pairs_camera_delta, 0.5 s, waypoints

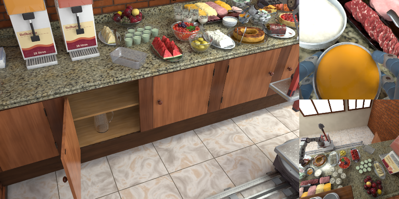R 848 -749 2453, -48 32 82, 35 -79 51, 74, tips 19 -45 147, 18 45 146, -18 48 147, -18 -55 147. Base. Camera 1883, -1 -79 -62

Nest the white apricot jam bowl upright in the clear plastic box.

position x=+36 y=-43 z=-88 rotation rx=-0.4 ry=-0.3 rz=-0.4 grip=-20 thumb thumb_x=+0 thumb_y=+19 thumb_z=-2 index index_x=+0 index_y=-33 index_z=-6 middle middle_x=+0 middle_y=-34 middle_z=-6 ring ring_x=+0 ring_y=+38 ring_z=-4 | base forward=+0 left=+0 turn_left=+0.0
